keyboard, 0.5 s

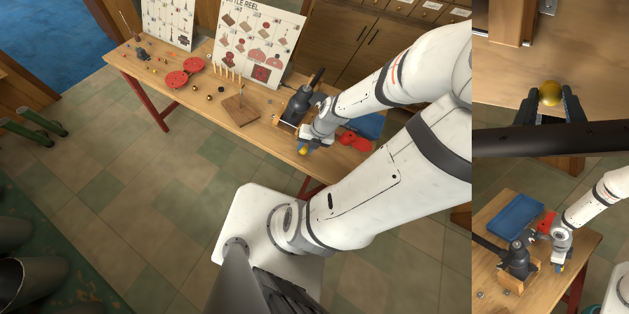R 280 566 305, 0 100 -1, 96 0 -27, 32. Camera 602, 0 90 43, 100 0 0

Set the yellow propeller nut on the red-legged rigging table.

> f15 s1 e1 z12
